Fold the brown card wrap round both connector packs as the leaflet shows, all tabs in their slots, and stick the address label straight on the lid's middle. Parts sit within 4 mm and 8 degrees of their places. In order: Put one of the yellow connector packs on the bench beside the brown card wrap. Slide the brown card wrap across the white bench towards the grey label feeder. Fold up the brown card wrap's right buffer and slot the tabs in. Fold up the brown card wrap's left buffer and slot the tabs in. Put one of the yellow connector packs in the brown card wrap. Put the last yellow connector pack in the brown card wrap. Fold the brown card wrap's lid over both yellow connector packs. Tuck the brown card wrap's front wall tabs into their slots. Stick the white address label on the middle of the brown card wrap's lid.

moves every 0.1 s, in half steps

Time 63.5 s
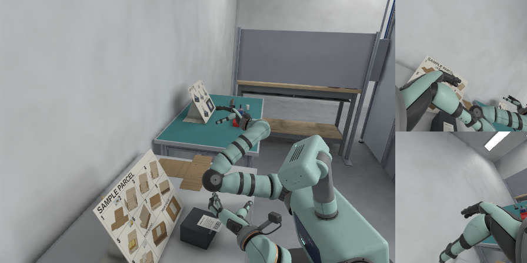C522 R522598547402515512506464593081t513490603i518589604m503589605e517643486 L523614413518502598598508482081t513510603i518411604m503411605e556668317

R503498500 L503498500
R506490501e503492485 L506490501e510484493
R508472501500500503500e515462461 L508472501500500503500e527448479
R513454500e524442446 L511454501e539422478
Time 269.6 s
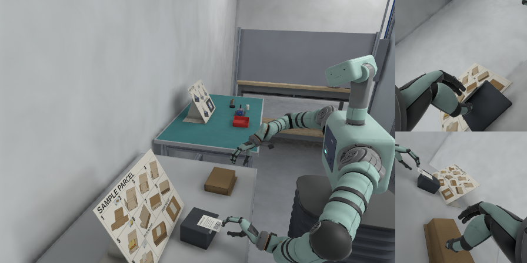C522 R551660551472594479412466466050t513508605i518571605m504570605e632631624 L528674454420547537543588480028t512481604i518440605m503441606e580619383

L467496513500498500500
L474496512e494512509
L484496509e501512504
L494496505
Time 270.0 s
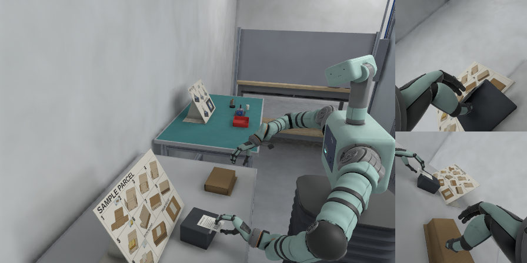C522 R551660551472594479412466466050t513508605i518571605m504570605e632631624 L522674456420547537543588480028t512481604i518440605m503441606e579621385

hold
L502498499
L502498499t501497500i500503500m500504500
Lt501495500i500505500m500506500
hold
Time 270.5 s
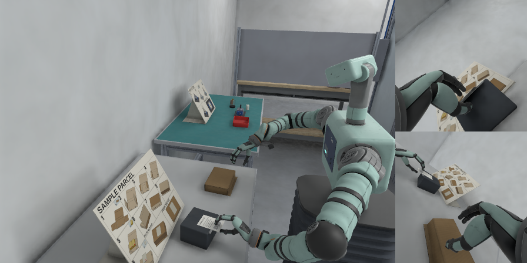C522 R551660551472594479412466466050t513508605i518571605m504570605e632631624 L522674456420547537543588480023t513479604i517443605m503443606e579621385

Lt500496500i500505500m500506499
Lt500497500i500505500m500506499
Lt500497500i500505500m500506500
Lt500497500i500505500m500505500
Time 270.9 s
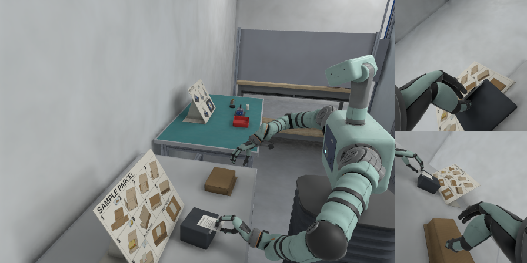C522 R551660551472594479412466466050t513508605i518571605m504570605e632631624 L522674456420547537543588480013t513475604i517448605m503451605e579621385

Lt500496500i500505500m500505500
Lt500496500i500505500m500505500
Lt500496500i500506500m500505500
Lt500496500i500506500m501500500
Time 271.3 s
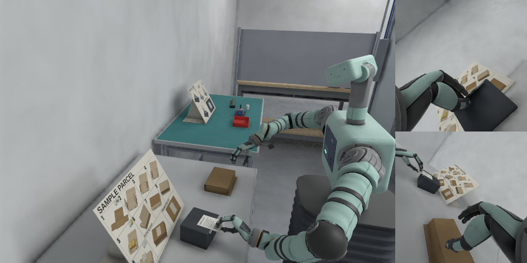C522 R551660551472594479412466466050t513508605i518571605m504570605e632631624 L522674456420547537543588480004t513470604i518454606m503455606e579621385

Lt499496500
Lt500495500i500501499
Lm500500499
Lt500495498i500507498m500503499
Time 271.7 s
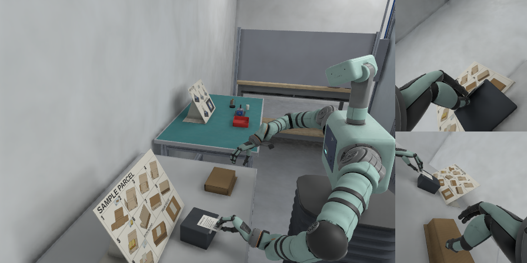C522 R551660551472594479412466466050t513508605i518571605m504570605e632631624 L522674456420547537543588480002t513469605i518455606m504454606e579621385

Lt501490496i499511496m500505498
Lt501487495i499514495m500506498
Lt501487495
R498500504500498500500 L503496500
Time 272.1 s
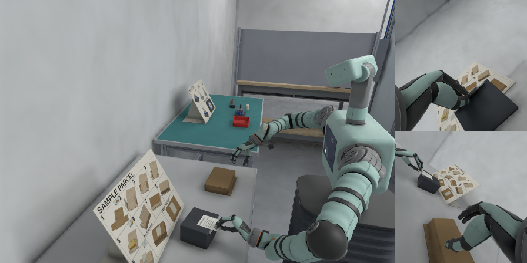C522 R551660551472594479412466466050t513508605i518571605m504570605e632631624 L522674456420547537543588480000t513467604i519456606m504455605e579621385

R494502509500496500500 L504492499
R492504516501494502500 L510486497m500504498
R492506519501492502500 L515480496i496511495
R493506520500492500500 L521470494
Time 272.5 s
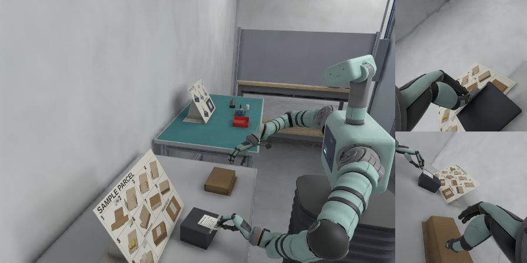C522 R549661554472594478414466462050t513508605i518571605m504570605e633629625 L523671456420548537543588480000t513466604i520458605m504456605e580619384

R492506519500492500500 L520458493
R489506519501490502500 L517442492
R487508520500490500500 L514436499
R489508521500492500500 L514458532501500502500e489488506
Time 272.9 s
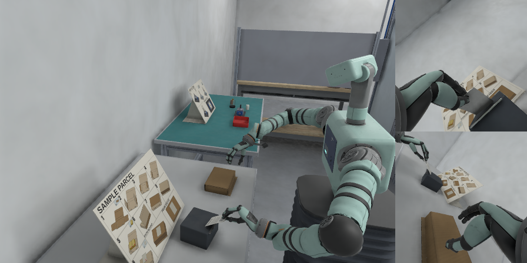C522 R546663558474594476417466456050t513508605i518571605m504570605e632624627 L527660454420548537543588480000t512466604i517458605m503456605e583611380

R490508520501492502500 L513484566
R490508520500492500500 L511496590500498500500
R489506521500492500500 L514496600500496500500e454562558
R490506520501492502500 L518496602e455564570
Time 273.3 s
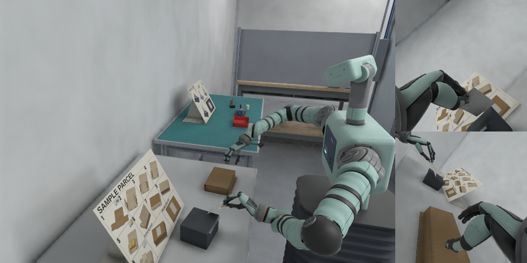C522 R544665562475594475420466451050t513508605i518571605m504570605e631620628 L529659470419547535543588481000t512466604i517458605m503456605e575621389

R490506520501492502500 L517496601500498500500e460564576
R490506520500492500500 L517498601500498500500e465564582
R489506519500492500500 L515498602500498500500e471560587
R489506519503492500500e488496497 L515496602500498500500e478554593
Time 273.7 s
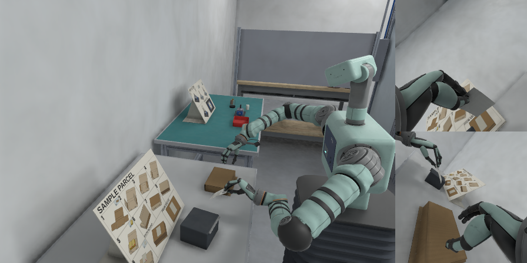C522 R541668567476594474424465446050t513508605i518571605m504570605e629617628 L532659495418547533544588482000t512466604i517458605m503456605e567635406

R489506519503492500500e489502496 L517496601500498500500e483548596
R489508519500492500500e494514495 L515496599500498500500t503489496i500509497m500504498e488544600
R489506519500492500500 L514496600500498500500e495538602
R489506519501490502500 L515498599500498500500e502530604
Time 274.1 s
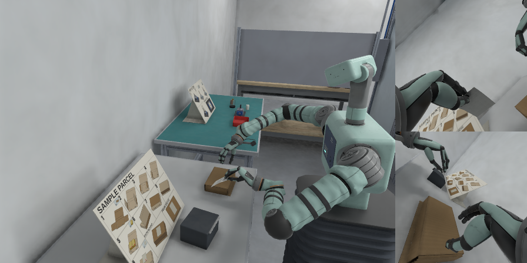C522 R538670571478594473427466440050t513508605i518571605m504570605e628619627 L534658518418547531544588483000t513466604i519459605m503456605e564645428

R489506519501490502500 L515496599500498500500e506522604
R491508517500492500500 L515496599500498500500e512516604
R491508517500492500500 L514500597500498500500e518510602
R488506517501492502500 L511506597501498502500e522504601
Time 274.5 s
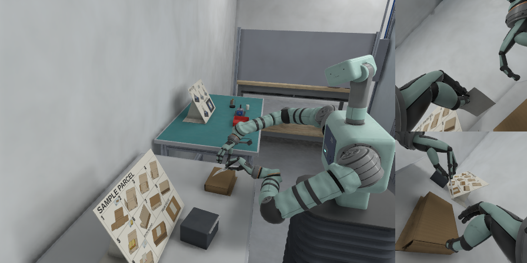C522 R535672576480594471432465435050t513508605i518571605m504570605e627624625 L537659541417547529544588484000t513466604i520459605m503456605e567649451

R489506516501492502500 L508516590503498500500e527500595
R493504513 L500526556502498499500
R495500506500496500500 L495532519
L494522499i497509496
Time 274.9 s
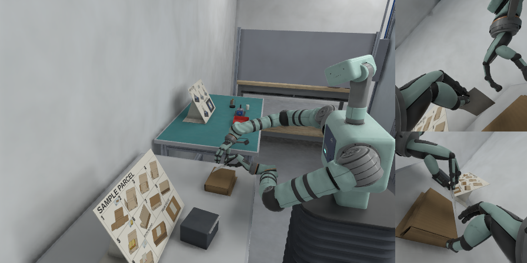C522 R533674579481594470435465432050t513508605i518571605m504570605e625627623 L537665554416547527545588485000t513466604i520459605m503456605e572650466

R500496497
hold
hold
hold
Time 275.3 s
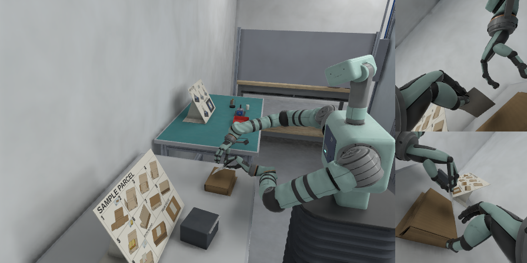C522 R533674579481594471435465432050t513508605i518571605m504570605e625627623 L536666554416547528545588485000t513466604i518459605m503456605e572650465

hold
hold
R499496496 L501498494
hold
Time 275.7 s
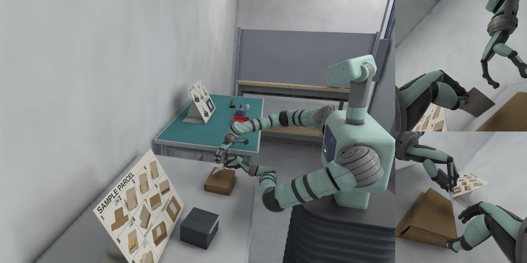C522 R533674579481594471435465432050t513508605i518571605m504570605e624627623 L536666554416547528545588485000t513466604i518459605m503456605e572650465

R502496496
L500496497
hold
R505496494504500499500 L500500497504498499500
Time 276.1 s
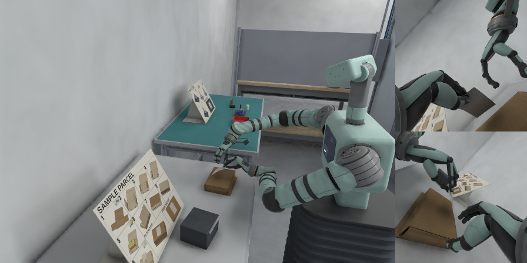C522 R533674579481594471435465432050t513508605i518571605m504570605e624627623 L536666554416547528545588485000t513466604i518459605m503456605e572650465

R511494484509502496500 L497510500512494496500
R511494481513502490500 L498514501514494495500
R503498485515500486500 L502514499
R498502484515500483500 L500510497503498500500
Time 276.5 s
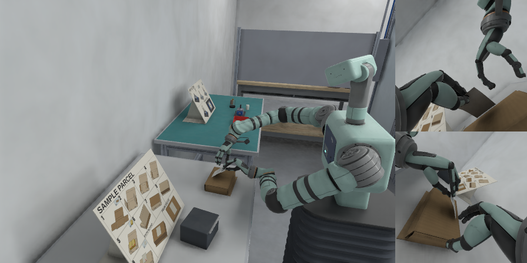C522 R534674576487597479433475430050t513508605i518571605m504570605e622622624 L536669554417547528547588493000t513466604i518459605m503456605e575653467

R494504482518500484500 L500506497
R492502476516500485500 L503504498
R491500469515500486500 L508504497t503489496m501505497
R490500464513500487500 L512510493
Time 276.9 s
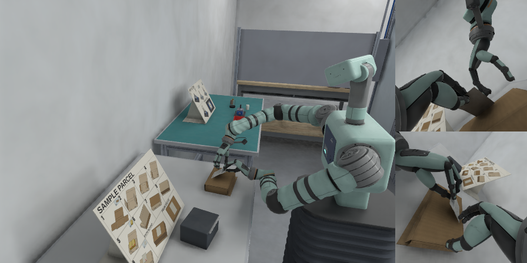C522 R532676571499600492431494428050t513508605i518571605m504570605e614617621 L536671554416547528547588494000t513466604i518459605m503457605e576654467

R488502461508500491500 L517520492
R488504461506500495500 L515522493
R491506469 L511520494
R496508478 L506516495e502500503
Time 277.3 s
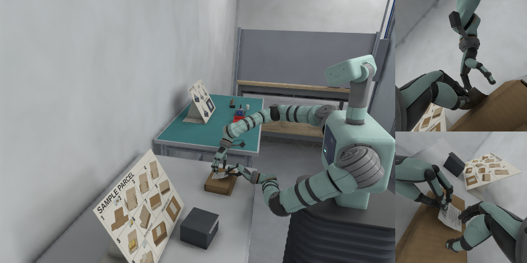C522 R530677565503600496431499428050t513508605i518571605m504570605e607617616 L539676553416547528547588494000t513466604i518459605m504457604e579656467

R499510486 L505512496
R500510493 L503506498
R500510497e494502495
R503508498 L502498499
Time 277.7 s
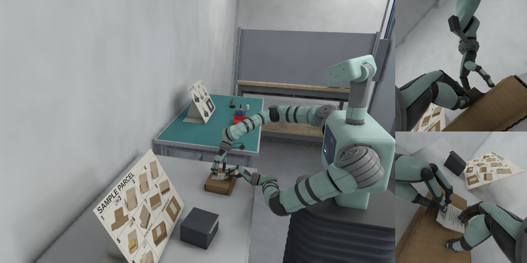C522 R530680563503600496431499428050t513508605i518571605m504570605e606618615 L539678553416547528547588494000t513466604i518459605m504457604e579656468

R502504499
R502500499 Lt501494498i499505498m500502499
R503494498 Lt499500500i500501500m500501500
R509488496m499501501 Lt500501500i500499500m500499500
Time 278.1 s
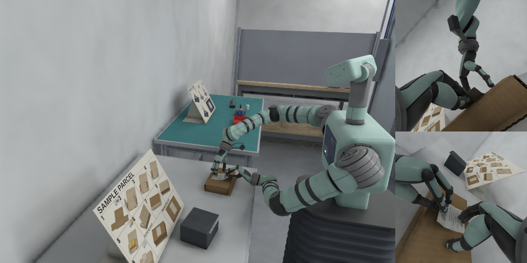C522 R530680563502600496431499428050t513508605i518571605m504570605e606617615 L539678553416547528547588494000t512467604i518458606m504456605e579656468

R521484491502500499500 L500496497t500502500i500498500m500498500
R526488488502500496500 L499496498t501502500i500498500m500497500
R526496488504500495500 L499496498t500503500i500497500m500497500
R518502491 L499496498t500506500i500492500m500494500
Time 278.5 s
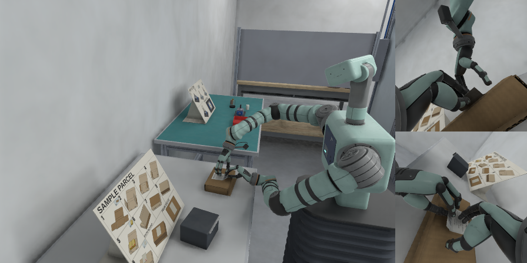C522 R535679561505600498431502428050t513508605i518571605m503571606e607615617 L539678553416547528547588494003t512470604i518455605m504453605e579656468

R509506496m501500499 L496498498t500507500
R503508498 Lt500507500
R502508499 Lt500506500
R502508499
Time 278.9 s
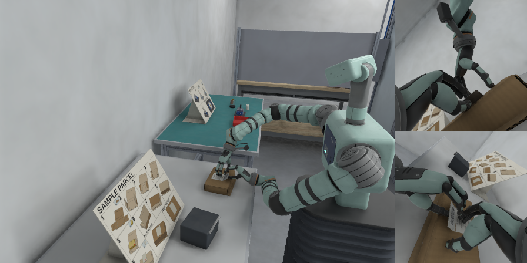C522 R535680561504600497431501428050t513508605i518571605m504570604e608616617 L538678553416547528547588494014t513475604i518449605m504449605e579656468

R502508499 Lt501503501
R503510500m499501502
hold
hold
L502496499t500505501i500498500m500497501
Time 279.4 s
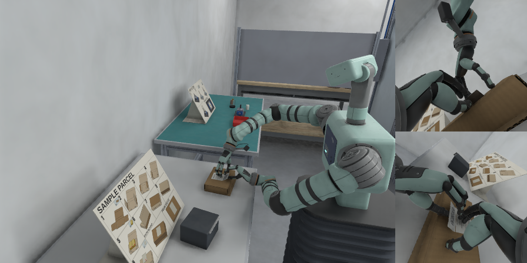C522 R535681561504600497431500428050t513508605i518570605m503570604e608616617 L538678553416547528547588494014t513475604i518449605m504449605e579656468

L503496498
L508496497i500498500
L510496497
Rm500502503 L514494495
